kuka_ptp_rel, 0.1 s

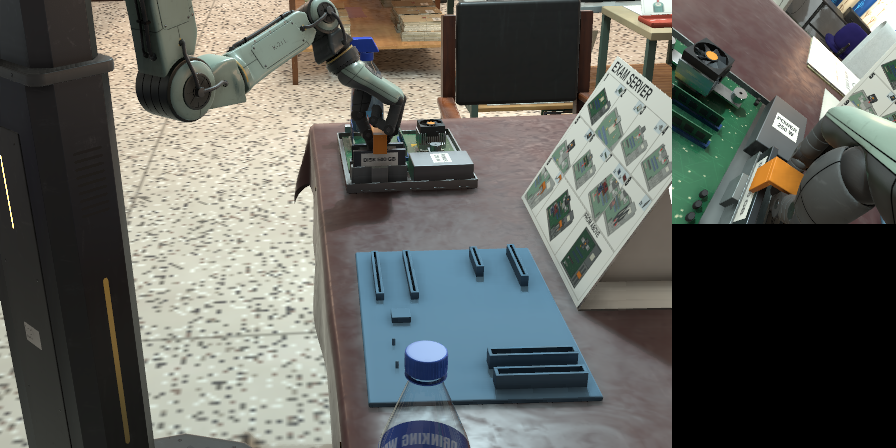R joints -6 0 105 -30 -87 49, 527 -47 852, -10 -3 -99, 66 -75 -4, 0, tips 19 48 146, 24 59 146, 8 54 75, -13 52 67. Torso joints 730. Base. Camera -669 -1157 1398, 64 66 -40, 71 -70 -2

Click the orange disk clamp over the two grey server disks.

PTP_REL {A1 -0.01, A2 0.10, A3 0.79, A4 0.02, A5 -0.77, A6 -0.45}
SET_thumb({thumb_x -2.8, thumb_y -12.0, thumb_z 6.5})
SET_index({index_x -2.0, index_y 10.0, index_z 6.6})
